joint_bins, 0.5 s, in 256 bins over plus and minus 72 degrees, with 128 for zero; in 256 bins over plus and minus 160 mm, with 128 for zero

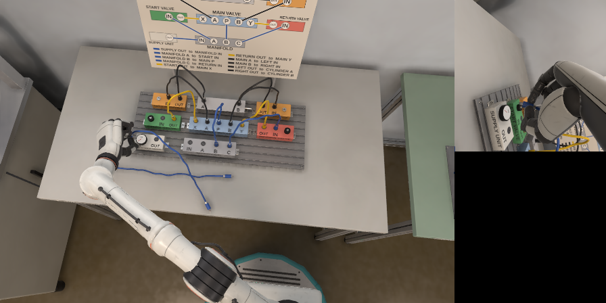R joints -60 49 59 -81 61 31, 632 598 130, 48 -37 -80, 79 58 20, 0, tips 25 53 154, 27 80 156, 9 64 88, -14 61 79, -31 59 72. Torso joints 469. Base. Camera 232 213 1230, 32 4 -95, 10 -99 0

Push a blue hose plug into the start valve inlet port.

137 146 115 103 132 100 0 128 128 128 128 128 128 128 128 128 128 128 128 128 128 128 128 128 128 128
